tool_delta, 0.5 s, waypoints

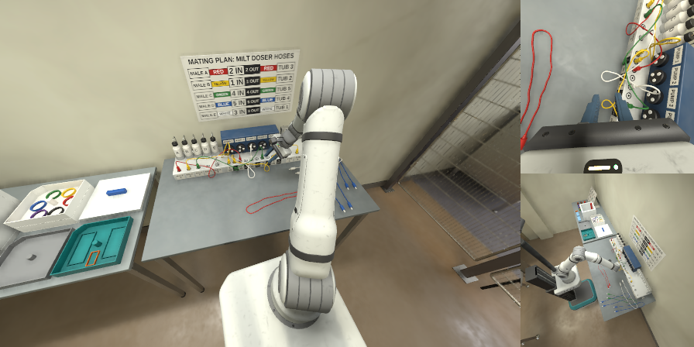R 43 586 655, -53 84 13, -50 -43 76, 28. Base. Head -17 47. Camera 747, 0 73 68, 100 0 0

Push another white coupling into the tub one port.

R326406453518534561500 B500500500 E500499
